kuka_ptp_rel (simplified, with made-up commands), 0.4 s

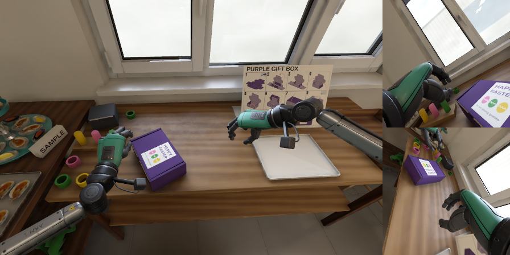R joints 34 61 -36 110 81 -52 -31, 489 -197 165, 17 6 -98, 51 85 14, 31, tips 15 24 125, 24 70 125, 6 69 125, -10 40 66, -22 39 59. L joints 10 54 -45 120 -55 -49 102, 509 187 156, 78 -5 -62, -63 -2 -78, 15, tips 15 -32 124, 23 -62 125, 7 -62 125, -10 -40 66, -22 -39 59. Torso joints 290. Base. Head -3 40. Camera 119 -5 589, 71 -5 -70, -6 -100 0

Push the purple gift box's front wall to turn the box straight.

R: PTP_REL {A1 0.02, A2 -0.04, A3 -0.01, A4 -0.08, A5 0.03, A6 -0.02, A7 -0.06}
R: GRIP(31.0)
L: PTP_REL {A1 -7.43, A2 11.28, A3 5.94, A4 5.50, A5 10.38, A6 5.01, A7 13.97}
L: GRIP(15.1)
